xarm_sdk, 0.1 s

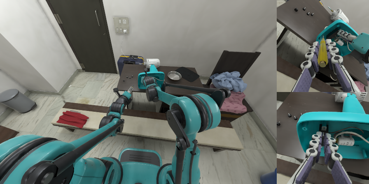R 726 12 154, 80 14 -59, 9 -99 -10, 6. L 548 117 187, 91 -12 -41, 28 -55 79, 14. Camera 50 8 766, 64 6 -77, 9 -100 0
right.set_servo_cartesian([726.4, 12.0, 153.9, -170.3, -53.2, -2.3])
right.set_gripper_position(44)
left.set_servo_cartesian([548.4, 117.4, 186.9, 117.4, -27.4, 69.1])
left.set_gripper_position(105)

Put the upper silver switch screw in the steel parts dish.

right.set_servo_cartesian([715.7, 9.3, 160.0, -170.3, -53.3, -2.4])
right.set_gripper_position(1)
left.set_servo_cartesian([548.5, 117.4, 187.0, 117.4, -27.4, 69.2])
left.set_gripper_position(0)
